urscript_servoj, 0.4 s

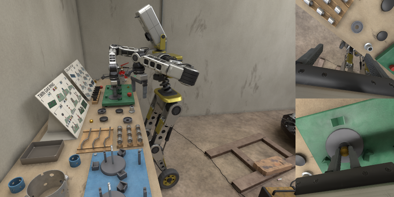R joints 100 24 -111 108 -86 71 -88, 381 -59 70, -1 0 -100, -16 -99 0, 20. L joints 102 84 -83 134 -76 102 -113, 290 310 205, 0 0 -100, 27 -96 0, 110. Torso joints 429. Base. Camera 546 1205 571, -30 -87 -40, -95 33 1
servoj([1.7382, 0.4160, -1.9440, 1.8925, -1.5094, 1.2371, -1.5442]) # right
rq_move(208) # right
servoj([1.7843, 1.4682, -1.4570, 2.3325, -1.3270, 1.7858, -1.9755]) # left
rq_move(0) # left
set_torso([0.429])
set_base([0.000, 0.000, 0.0000])

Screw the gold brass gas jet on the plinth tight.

servoj([1.7490, 0.4125, -1.9553, 1.8935, -1.5061, 1.2314, -0.6721]) # right
rq_move(255) # right
servoj([1.7854, 1.4668, -1.4561, 2.3317, -1.3255, 1.7874, -1.9743]) # left
